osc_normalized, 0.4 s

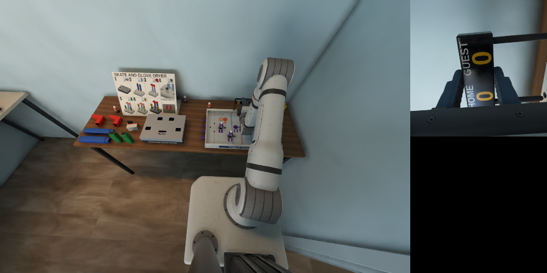R 685 -67 933, 100 0 -1, -1 -1 -100, 39. Base. Head 3 58. Camera -7 153 1584, 53 2 -85, 5 -100 0

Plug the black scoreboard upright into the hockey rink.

[0.040, 0.003, -0.017, 0.014, 0.001, 0.000, 0.47, 0.000, 0.000, 0.000, 0.000, 0.000]
